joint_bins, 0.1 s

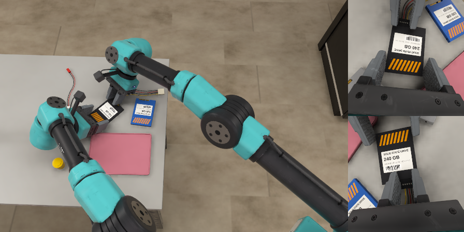R joints -5 78 23 19 77 92, 857 -86 873, 1 63 -78, 100 -2 0, 23. L joints -8 79 25 31 75 88, 846 5 873, -1 -77 -64, -100 2 -1, 69. Camera 355 143 1802, 30 -31 -90, -72 -69 0

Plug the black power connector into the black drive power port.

129 127 129 128 128 127 0 128 128 127 128 128 128 159
